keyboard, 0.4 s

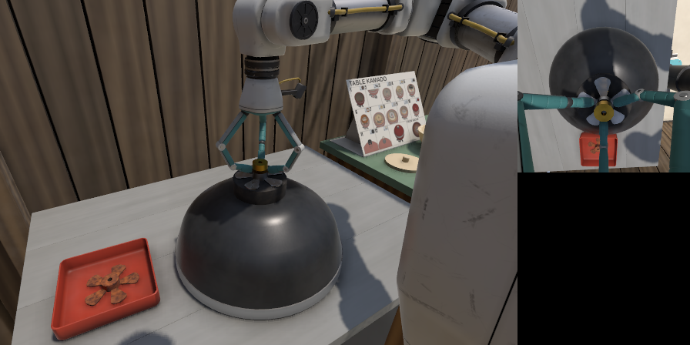R 6 299 517, 0 100 0, -6 0 -100, 37, tips 0 -25 167, 21 12 167, -21 12 167. Base. Camera 487, 0 49 87, 100 -1 0

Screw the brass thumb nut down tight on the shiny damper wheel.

> q47
